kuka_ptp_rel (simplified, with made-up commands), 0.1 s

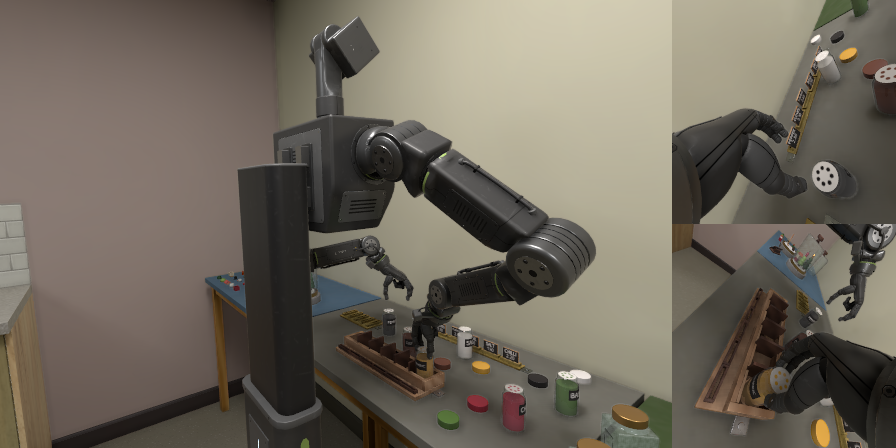R joints 20 57 -83 122 23 -33 7, 240 -108 915, 0 -1 -100, 32 95 -1, 35, tips 13 13 105, 21 60 106, 4 60 105, -8 34 51, -16 29 51. L joints -7 22 -11 110 -145 64 155, 417 176 948, 0 1 -100, -77 63 0, 58, tips 12 -4 104, 20 -74 105, 6 -74 105, -8 -34 55, -18 -32 51. Torso joints 939. Base. Camera -426 -726 1341, 55 83 -11, 83 -56 -3

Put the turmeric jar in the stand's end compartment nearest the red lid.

R: PTP_REL {A1 0.25, A2 0.50, A3 0.15, A4 1.18, A5 0.24, A6 -0.72, A7 0.16}
R: GRIP(41.9)
R: SET_thumb({thumb_x -0.1, thumb_y -2.3, thumb_z 0.0})
R: SET_index({index_x 0.1, index_y 5.2, index_z 0.0})
R: SET_middle({middle_x 0.0, middle_y 5.2, middle_z 0.0})
R: SET_ring({ring_x 0.1, ring_y 0.1, ring_z 1.2})
L: PTP_REL {A1 -0.63, A2 0.06, A3 -0.03, A4 -0.84, A5 0.93, A6 -1.39, A7 -1.68}
L: GRIP(57.3)
